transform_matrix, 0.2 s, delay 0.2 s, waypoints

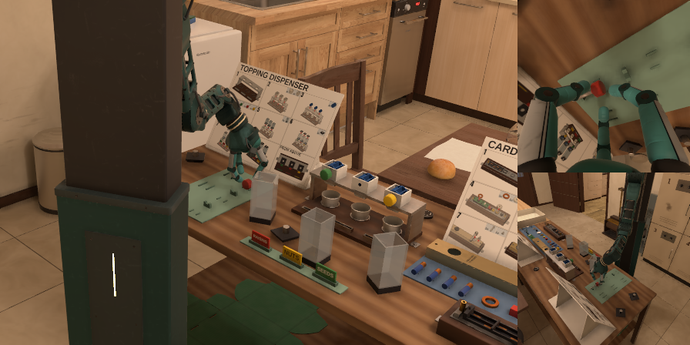R 488 -91 54, 9 -6 -99, -3 100 -6, 39, tips 0 -33 152, 16 9 153, -28 16 153. Base. Camera -1170 -494 883, 88 19 -43, 24 -97 6
matrix: -0.995 -0.033 0.093 0.488 -0.038 0.998 -0.056 -0.091 -0.091 -0.059 -0.994 0.054; gripper: 0.039; thumb: 0.000 -0.033 0.152; index: 0.016 0.009 0.153; middle: -0.028 0.016 0.153
base: 0.000 0.000 0.000

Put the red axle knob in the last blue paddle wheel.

matrix: -0.995 -0.033 0.095 0.489 -0.038 0.998 -0.055 -0.092 -0.093 -0.058 -0.994 0.046; gripper: 0.040; index: 0.015 0.009 0.153
